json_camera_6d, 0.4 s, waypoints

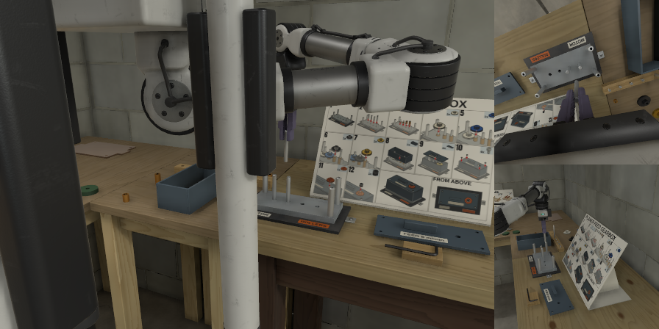R 96 -71 916, 0 95 31, -85 -17 50, 9. Base. Camera 399, -1 -95 -31
{"arm": {"position": [0.096, -0.071, 0.916], "rotation": [-0.524, 0.266, -0.809, -0.852, -0.166, 0.497], "gripper": 0.009}, "base": [0.000, 0.000, 0.000]}

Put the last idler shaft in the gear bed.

{"arm": {"position": [0.134, -0.025, 0.893], "rotation": [-0.429, 0.281, -0.859, -0.903, -0.129, 0.409], "gripper": 0.000}, "base": [0.000, 0.000, 0.000]}
